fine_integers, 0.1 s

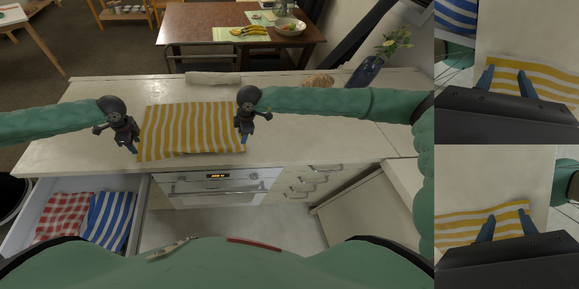R 600 -109 965, 0 0 -100, -99 -11 0, 50. L 549 342 965, 0 0 -100, 99 11 0, 50. Base. Head 0 55. Camera 127 1 1578, 57 0 -82, 0 -100 0
59992,-10949,96543,23442,-20911,28,4963,54926,34243,96510,-20987,-23359,17,4964,0,0,0,-16,9590

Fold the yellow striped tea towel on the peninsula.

63791,-10795,97734,23442,-20897,12,4963,58786,34837,97662,-20983,-23326,20,4964,-6,-1,2,-18,9588
